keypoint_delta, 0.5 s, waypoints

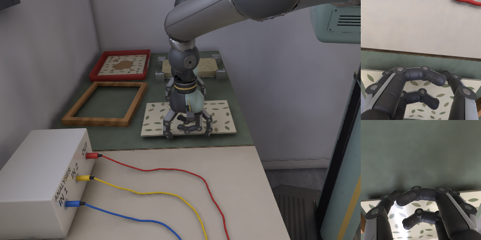R 3 473 912, 2 100 -8, 100 -2 0, 90, tips 0 -54 145, 23 -22 97, 0 53 147, -23 -22 97. L 6 470 697, 3 100 6, -100 3 -2, 89, tips 0 55 145, 23 22 98, 0 -53 147, -23 22 98. Base. Camera 497, -2 52 85, 100 4 0

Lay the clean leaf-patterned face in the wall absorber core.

R501501493494499493503499494t500500500i500500500m500500500r500500500 L500500506495499507504499507t500500500i500500500m500500500r500500500 B500500500
